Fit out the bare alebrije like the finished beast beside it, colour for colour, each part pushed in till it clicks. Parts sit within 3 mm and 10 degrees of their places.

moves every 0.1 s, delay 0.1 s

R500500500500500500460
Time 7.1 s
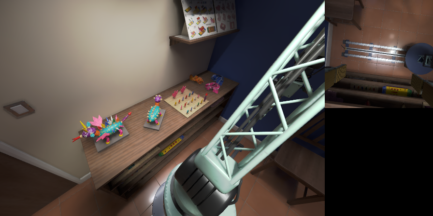C545 R663628371500600500422500438176e597461320

R497500502500500500460
R492500505500500500460
R482500512500500500460
R471500519500500500460
R461501525499500500460
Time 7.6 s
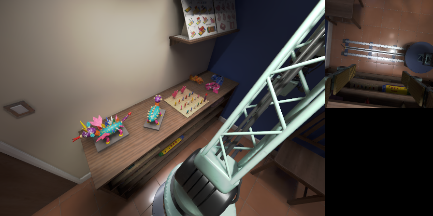C545 R658628374500600500422500438126e594460321

R456501528499500501460
R454501530500500501460
R453501530500500502460
R453501530500500502460
R454502530501500502465
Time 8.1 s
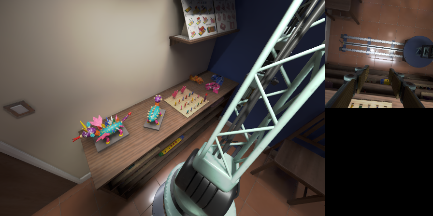C545 R635628389501600498422499438054e583458328

R453501530
R453501530
R453501530
R453502530
R453501530
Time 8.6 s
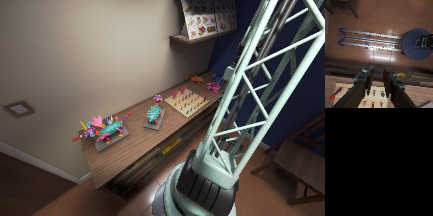C545 R610629405501600498422499438026e571458336

R453502530
R453502529
R453502529501499502500
R452502530
R452502530
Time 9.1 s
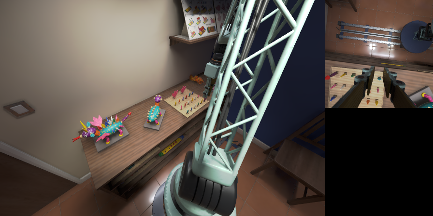C545 R585630421501600498422499437026e560460344

R453502529
R453501529
R452502530
R452502530
R453503529
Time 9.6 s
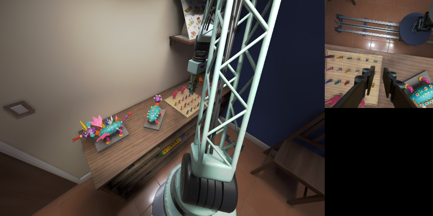C545 R560631436501600498422499437026e548463354

R453502529502500502500
R453502530
R453502529
R457502526502500501500
R463502523
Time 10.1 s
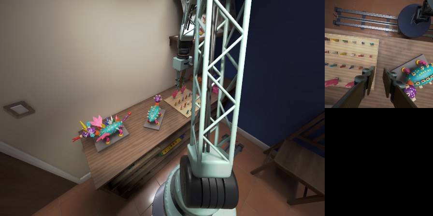C545 R535632451501600498422500437026e535468363

R473501516
R484501511
R492501506
R497500502
hold
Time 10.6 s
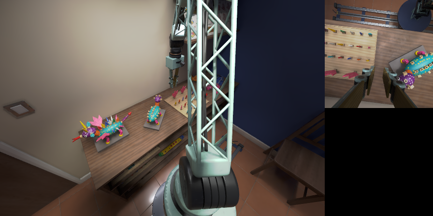C545 R524632458501600499422500437026e528472368

hold
hold
R502502502500502501500
R506505504500505501500
R512510508501508501500
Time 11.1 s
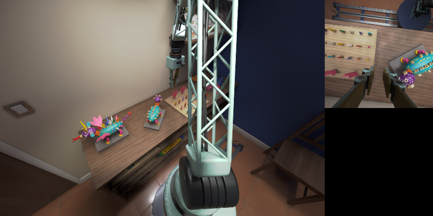C545 R525633458499600500421499439026e529472368

R517515511501512502500
R523519514502515503500
R527522516502517503500
R528522516502518503500
R528523517502518503500
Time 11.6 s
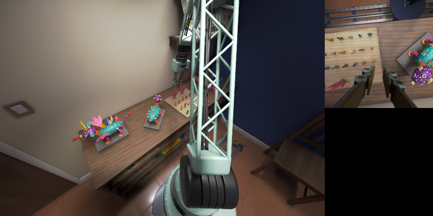C545 R536642465495600502408496461026e536477375

R529523517503518502500
R529523517503518502500
R529523517503517502500
R529523518503517501500
R528521518503518501500
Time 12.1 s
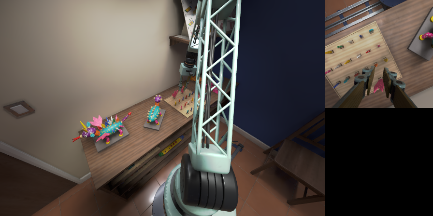C545 R551654474492599507401492493026e547486384

R527522519502518501500
R527522520502518501500
R526521522501518500500
R525519524500518500500
R523519527500518499500
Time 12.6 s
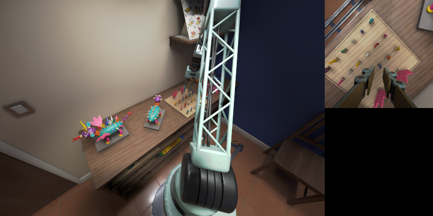C545 R566666485492599510404490526026e556497393

R522519528499518499500
R521517528498518499500
R521516529498517499500
R519516528498517498500
R516516527497517497500
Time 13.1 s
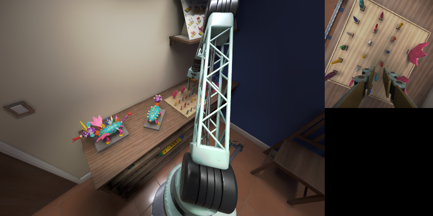C545 R577675499495600506417492556026e562513404

R514515524497517497500
R510514519497514497500
R507511512498511498500
R502510507499506498500
R501508503
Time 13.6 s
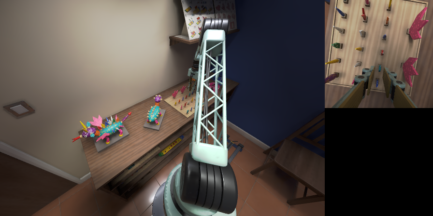C545 R583682509499600500435500576026e564530414

R500505501501501499500
R500502500
hold
hold
R499504500
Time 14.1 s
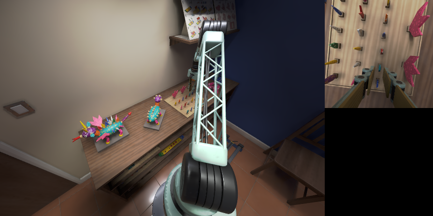C545 R583684510500600500436500577026e564532415

R499509501
R499518501
R499523501
R499524501
R500521500
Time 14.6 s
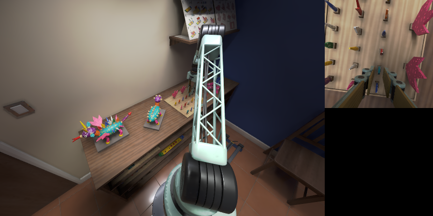C545 R583692510500600500436500576026e564536417

R500515500
R500509500
hold
hold
R500500500
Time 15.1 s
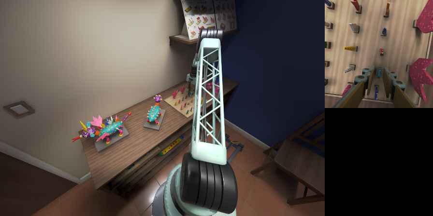C545 R583698510500600500436500576026e564541419

R500500500500499500474
hold
R500500500500500500500
hold
hold
hold
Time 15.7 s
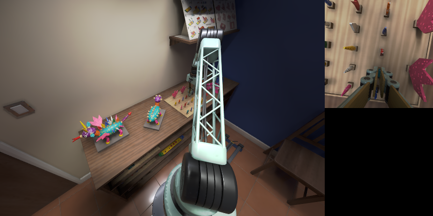C545 R583698510500600500435500576005e564541419

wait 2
R500495500
R500490500
R500485499501498499500
R500484499502496499500
R500485498503492497500
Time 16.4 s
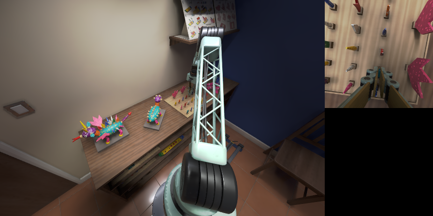C545 R583694510500600501434500575005e563538417

R500488498505488496500
R498488496506485495500
R498487494507484494500
R498487494507483493500
R497487493506483494500
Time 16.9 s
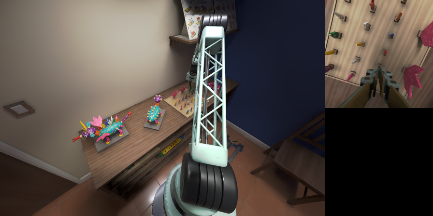C545 R582687508506599512419498559005e560525412

R495487492505483494500
R494487492504483494500
R492488491504483494500
R492488490505483494500
R491487489506483495500
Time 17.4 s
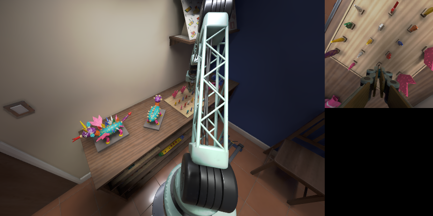C545 R580681504512596525405504530005e556512404

R490488488506483496500
R489489487505483496500
R488490486505483496500
R487489486506483496500
R487491485507483495500
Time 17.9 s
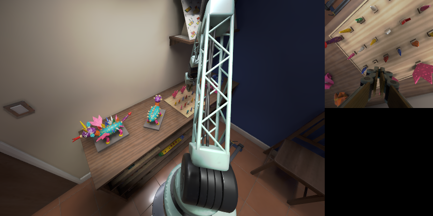C545 R574674498510591540401511499005e554501396

R485492485507483495500
R482494483507484494500
R483493484507483493500
R485493484506483493500
R484494484506483494500
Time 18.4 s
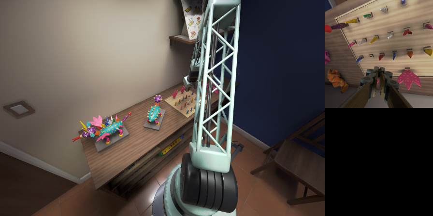C545 R567669490506584554407525472005e553493390

R483494484507483494500
R483494483508484494500
R483495483508484493500
R483495483508484493500
R483495484507484493500
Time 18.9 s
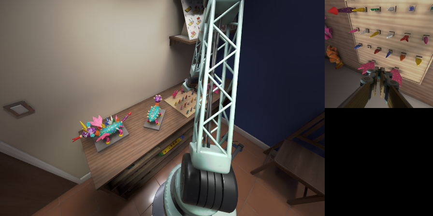C545 R558666481499575566424542451005e553490387

R483495484508483494500
R483495484508483494500
R483496483508483494500
R482497483508483495500
R482497483508483496500
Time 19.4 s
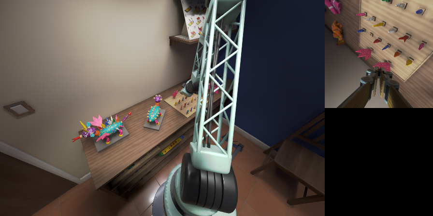C545 R549662472488566574447559439005e555491387

R482497483509482496500
R482497484509482496500
R482497484509482497500
R482498483508482497500
R482498482509482497500
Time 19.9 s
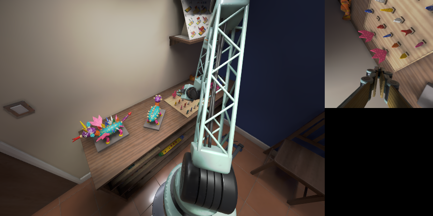C545 R539660463471557577473573437005e562495390

R481498483509481498500
R482498484509481498500
R482499483509481498500
R481499483509482498500
R481500483509482498500
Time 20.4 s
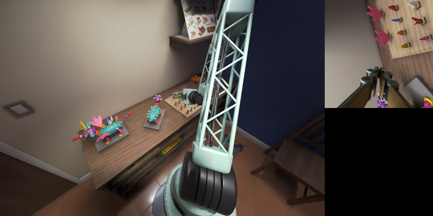C545 R529659454452547574497583445005e571501393

R482500482509482498500
R482500483509481498500
R482500484509481498500
R482501485509482498500
R483501486509482497500
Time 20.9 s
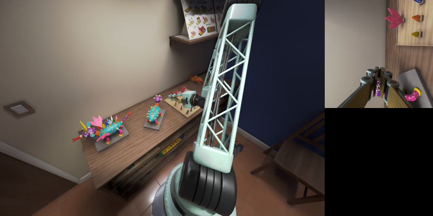C545 R519658445433539563517591462005e577507395

R484502487509482497500
R485502489509483497500
R487503493508485498500
R489503496507488498500
R491503499504492499500
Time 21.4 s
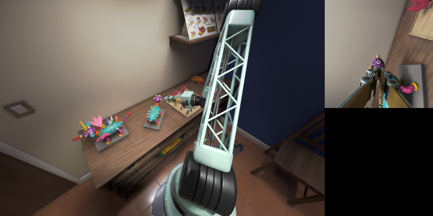C545 R511658438419534548530594482005e579511398

R493502500502496499500
R496501501
hold
R500500500
hold
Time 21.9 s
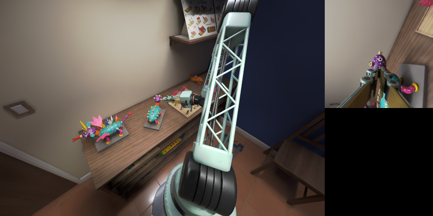C545 R508659438415534541533594491005e578513400

hold
R499500500
R498501500
R498501501
R498501502
R497501502
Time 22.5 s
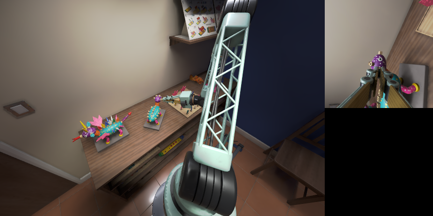C545 R507660438415534541533594491005e577513400

R497501501
hold
hold
hold
R498501501
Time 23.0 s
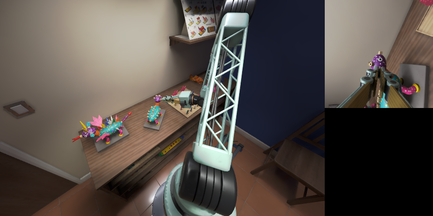C545 R506660439416534542533594491005e576513400

R496502502
R495502503
R495502502
R496501502
hold
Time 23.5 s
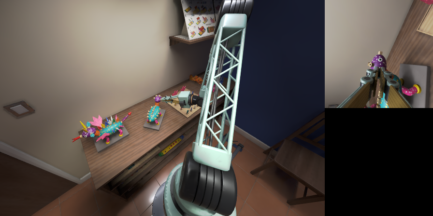C545 R505660439415534542533594491005e575514401

hold
R500500500
R502499499
R502499499
hold
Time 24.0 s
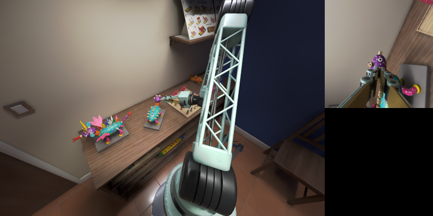C545 R505660439416534542533594490005e576514401

hold
R500500500
hold
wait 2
R501500500500500500510
hold
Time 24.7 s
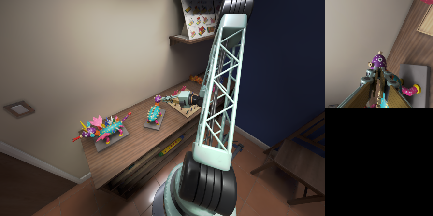C545 R505660439415534542533594491005e576514401

hold
hold
hold
hold
R505497497
R512495494
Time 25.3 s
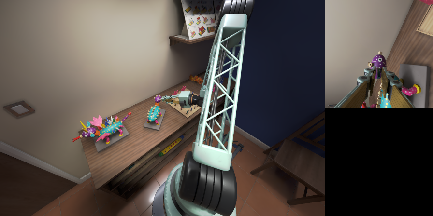C545 R505660439415534541533594491016e576514401

R521492490
R524491488
R520493490500501498500
R512498495499503495510
R508503498497506491500
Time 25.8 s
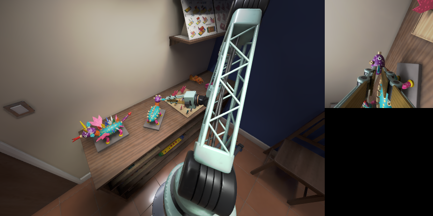C545 R515657434417535543534593490016e584510395

R509505499496508488500
R510507499496509485500
R510509500495510484500
R509510501494510483500
R509511502494510483500
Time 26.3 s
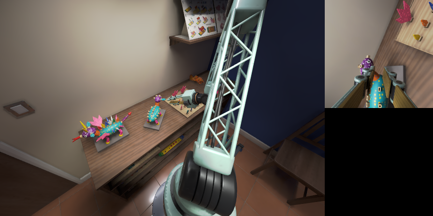C545 R520660434434555552551583478026e576497388

R508512503494510483500
R509512503494511483500
R509511503494511483500
R510511504494510482500
R512511503493510482500
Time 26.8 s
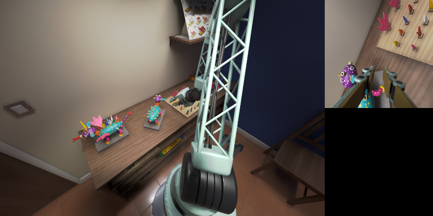C545 R526666436461574555566564460026e559487383

R513511503492511483500
R515510503490510484500
R518510503488509485500
R522509504486507487500
R526508505484505489500
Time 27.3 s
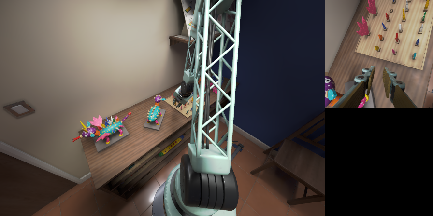C545 R534672437490589544572537441026e542481379

R530508506482504491500
R532508507481504493500
R533506508481503495500
R536504509481502497500
R537504509482502499500
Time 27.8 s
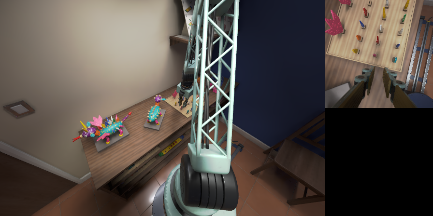C545 R550677439502599514571508430026e543483382

R531507508482502502500
R526507506484503506500
R523506505486503510500
R519508505488503513500
R517509505489503514500
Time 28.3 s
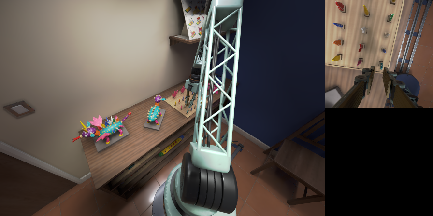C545 R565679443491598484568494427026e557496392

R514510503490503515500
R511510502492503515500
R507509501494503514500
R504508500495502512500
R500507499497501507500
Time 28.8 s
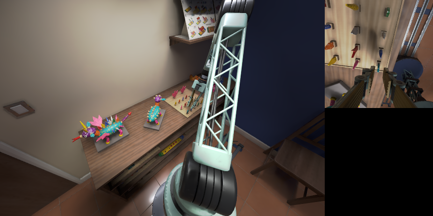C545 R571684444466589469565498424026e575513401

R498507499499501503500
R497504499500501501500
hold
hold
hold
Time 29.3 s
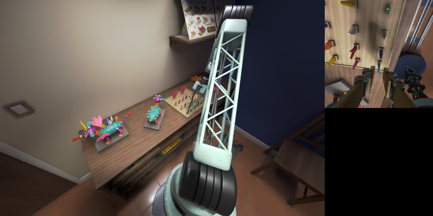C545 R570686443462587468565500424026e579519403

R498505498
R495512495
R491520492
R489524491
R491519493
